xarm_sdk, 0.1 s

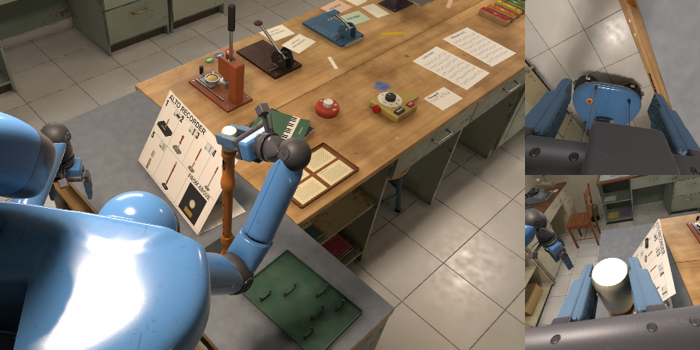R 533 -392 523, 71 61 -34, 65 -76 -1, 39. L 636 54 219, 0 0 -100, 0 -100 0, 94. Base. Camera -480 -320 1409, 70 -12 -71, -10 -99 6
right.set_servo_cartesian([533.4, -391.9, 523.2, -179.1, -69.8, 39.6])
right.set_gripper_position(348)
left.set_servo_cartesian([635.6, 54.2, 219.1, -180.0, 0.0, 0.0])
left.set_gripper_position(850)
base.move(0.0, 0.0, 0.0)

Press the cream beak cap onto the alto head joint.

right.set_servo_cartesian([533.3, -392.0, 509.8, -179.6, -69.6, 40.1])
right.set_gripper_position(0)
left.set_servo_cartesian([635.7, 54.4, 219.1, -180.0, 0.0, 0.0])
base.move(0.1, 0.1, 0.0)
